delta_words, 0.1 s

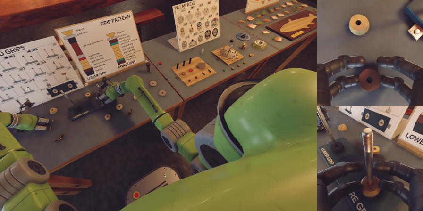R -329 603 456, -86 50 14, 16 0 99, 12, tips 18 -17 128, 18 11 127, -18 23 130, -18 -22 130. L -595 650 299, 9 93 36, 97 0 -23, 16, tips 18 17 128, 18 -15 127, -18 -24 130, -18 24 130. Base. Camera 1458, 0 85 53, 100 0 0

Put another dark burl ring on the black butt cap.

R down 2 open 16t500490503i500514504m500503499r500497500 L down 1 open 16t500512505i500488505m500496502r500504502 B500500500
